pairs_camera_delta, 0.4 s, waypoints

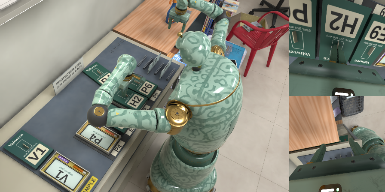R 193 -411 1531, -11 61 78, 87 44 -22, 75. L -104 -11 1293, -11 67 74, -48 61 -63, 1. Base. Camera 1898, 11 -61 -78

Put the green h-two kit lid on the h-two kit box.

R: position x=+0 y=+0 z=-1 | L: position x=+1 y=+8 z=+0 rotation rx=+3.6 ry=+0.5 rz=+0.1 grip=-1 | base forward=+0 left=+0 turn_left=+0.0
